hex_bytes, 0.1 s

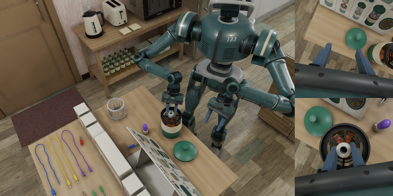R 69 988 788, -10 92 -38, -97 -1 24, 30. L 252 900 643, -33 88 -34, -72 0 69, 57. Base. Camera 1944, -5 73 68, 100 6 0

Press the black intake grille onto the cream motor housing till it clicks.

800800800800800800CE88008008008008008007B2800800800
